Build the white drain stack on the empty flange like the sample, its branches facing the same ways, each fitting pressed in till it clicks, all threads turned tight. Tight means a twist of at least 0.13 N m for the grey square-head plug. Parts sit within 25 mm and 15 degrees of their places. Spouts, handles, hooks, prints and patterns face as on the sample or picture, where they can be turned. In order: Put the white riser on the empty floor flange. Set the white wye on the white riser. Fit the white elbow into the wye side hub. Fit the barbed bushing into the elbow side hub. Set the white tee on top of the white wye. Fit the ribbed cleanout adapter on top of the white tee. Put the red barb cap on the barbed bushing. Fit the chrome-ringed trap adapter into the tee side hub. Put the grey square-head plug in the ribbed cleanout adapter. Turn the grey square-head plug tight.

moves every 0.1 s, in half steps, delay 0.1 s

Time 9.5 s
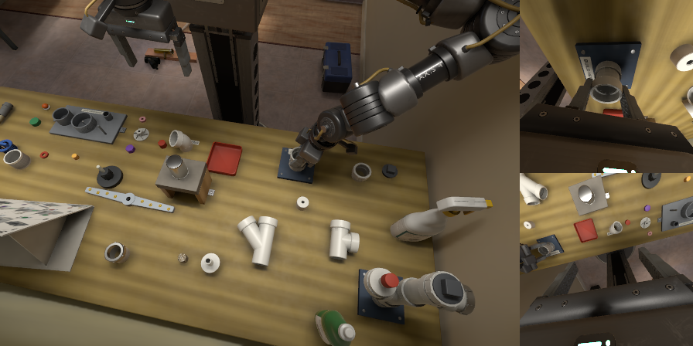C563 R448598359500600500403500523110e389511353 L526668346470594515455500411048e597568348

L500502500
hold
hold
L500500500
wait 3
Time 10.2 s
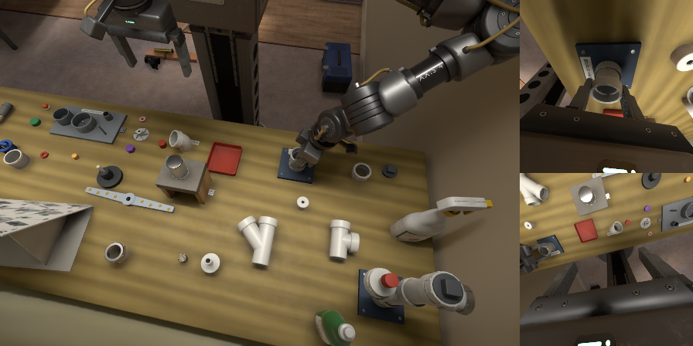C563 R448598358500600500403500523110e389510353 L526667346470594515455500411048e597568348

L500500500500500500540
L500500500500500500540
L500500500500500500540
L500500500500500500540
L500500500500500500540
L500500500500500500531
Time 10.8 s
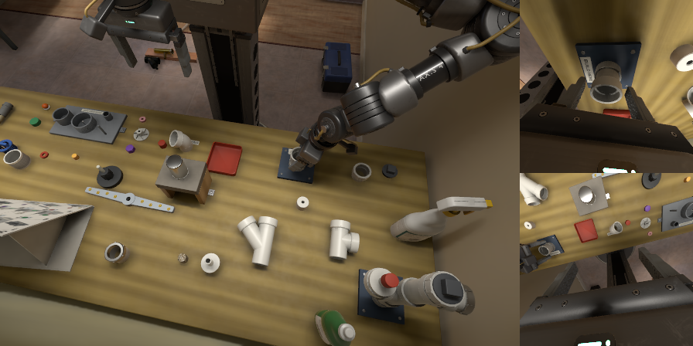C563 R448598358500600500403500523110e389510353 L526668346470594515455500411078e597568348

hold
hold
L500496500
L502486499
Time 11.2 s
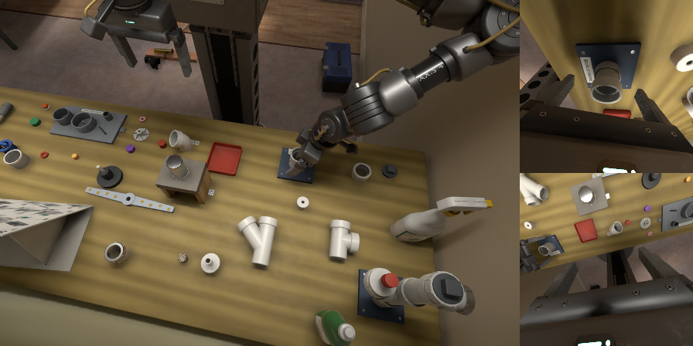C563 R448598358500600500403500523110e389510353 L526668346470594515455500411109e597568348

L503470497
L506446493496504499500
L505434489492508498500
L495440478484518500500
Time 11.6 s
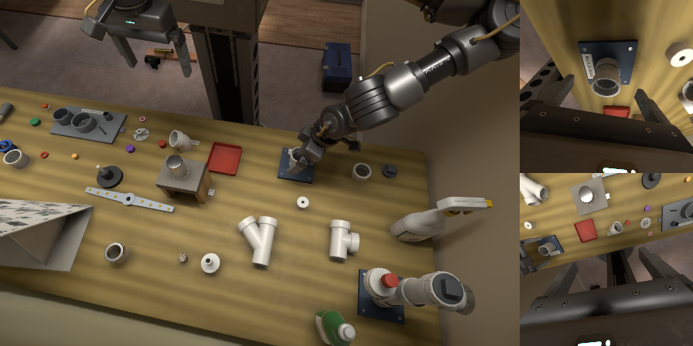C563 R449598358500600500403500523110e389510353 L527662345470594515455499411109e599566350

L485458469478526498500
L476472458471532499500
L469482454472534497500
L465488451472534497500
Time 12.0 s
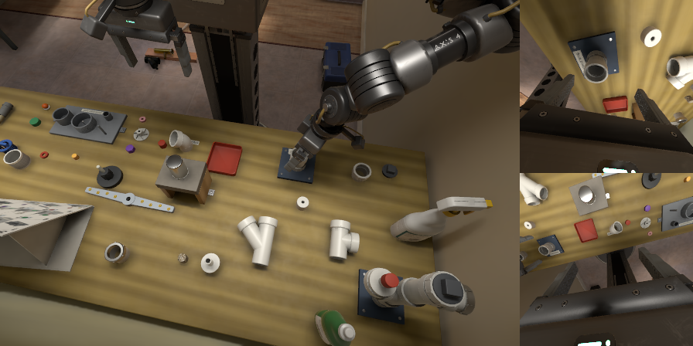C563 R449598358500600500403500523110e389510353 L525652339472596506441488420109e598562349

L463492451472532495500e461488450
L463496451473530493500e458492449
L463498451473532493500e457496453
L461502450473532491500
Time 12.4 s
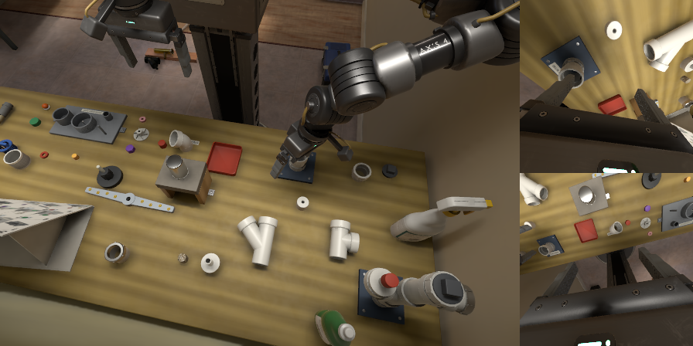C563 R449598358500600500403500523110e389511353 L518651330476597493425477438109e591560340

L463506451473532491500
L463506451474532489500
L464510449474532489500
L464514449474530487500
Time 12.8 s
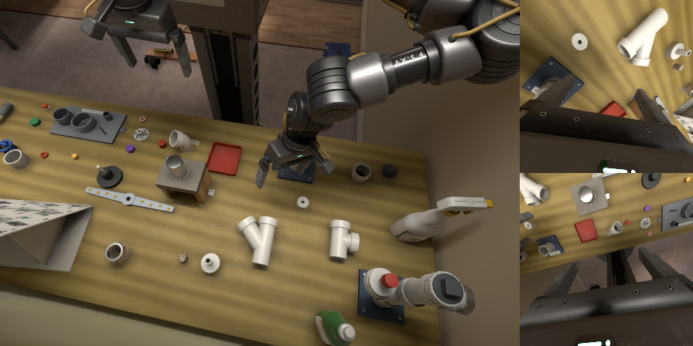C563 R448598358500600500403500523110e389511354 L510652320479596481412473461109e582561331

L465518451475530485500
L467518452476530483500
L469520452476530483500
L471526455476530483500
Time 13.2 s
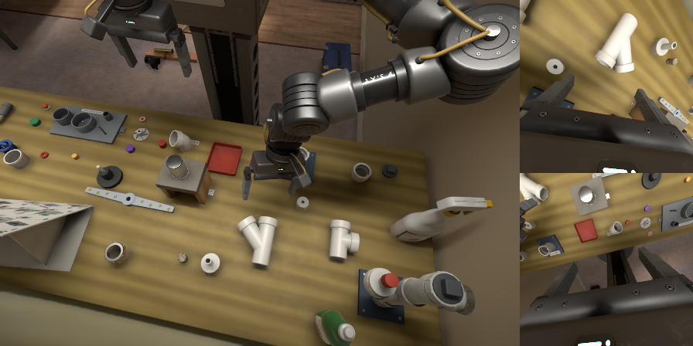C563 R448598358500600500403500523110e389511354 L504654311482594471404477482109e571564323

L472530457476530481500e451522475
L478534459477530479500e454522477
L483532464478526482500
L490528477483520485500
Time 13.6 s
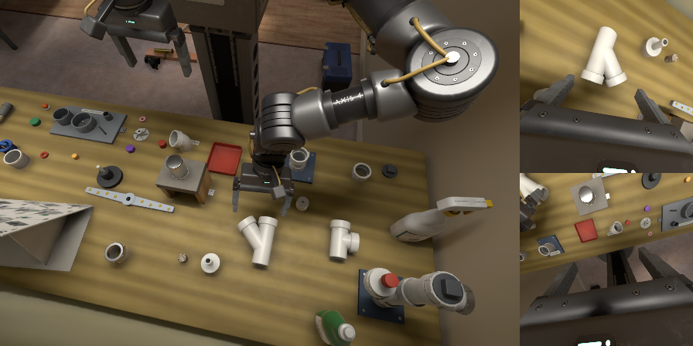C563 R449598358500600500403500523110e389510353 L498660301487590458401490508109e561568319

L495518486488514491500
L500510494
L501504498
L500500500500500500500
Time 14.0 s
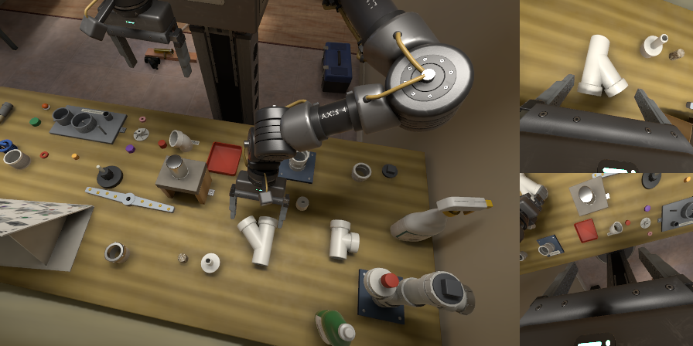C563 R448598358500600500403500523110e389511353 L497664298489587451402498519109e558572318

hold
hold
hold
L499510496
L497522489
